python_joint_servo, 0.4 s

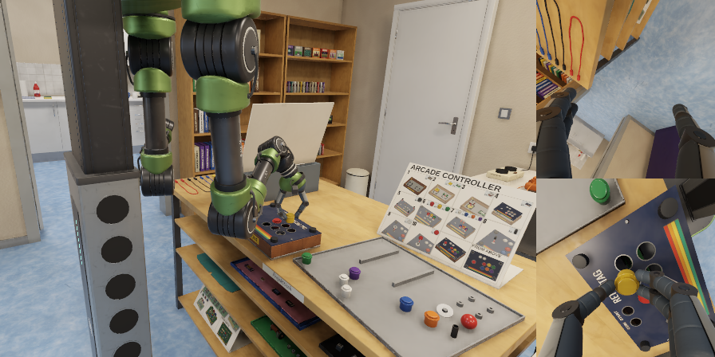R joints -39 5 108 -37 -93 -122, 456 -3 911, 0 -1 -100, -89 46 0, 25, tips 0 -21 145, 12 21 146, -12 21 146. L joints 69 -9 126 -30 -114 -46, 166 595 941, 16 53 -83, -85 -36 -39, 126, tips 0 75 145, 12 -74 147, -12 -74 147. Torso joints 665. Base. Camera -236 -837 1366, 55 78 -29, 82 -57 4
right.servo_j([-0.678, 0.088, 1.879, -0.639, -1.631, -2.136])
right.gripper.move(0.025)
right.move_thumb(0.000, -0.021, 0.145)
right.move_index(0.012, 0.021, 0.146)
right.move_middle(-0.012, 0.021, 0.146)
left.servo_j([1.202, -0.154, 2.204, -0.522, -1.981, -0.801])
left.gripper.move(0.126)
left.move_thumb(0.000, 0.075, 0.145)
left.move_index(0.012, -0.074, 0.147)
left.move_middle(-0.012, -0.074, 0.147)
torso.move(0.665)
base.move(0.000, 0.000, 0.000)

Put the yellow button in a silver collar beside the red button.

right.servo_j([-0.714, 0.116, 1.841, -0.621, -1.603, -2.151])
right.gripper.move(0.010)
right.move_thumb(0.000, -0.010, 0.142)
right.move_index(0.012, 0.012, 0.144)
right.move_middle(-0.012, 0.011, 0.143)
left.servo_j([1.203, -0.155, 2.205, -0.522, -1.981, -0.802])
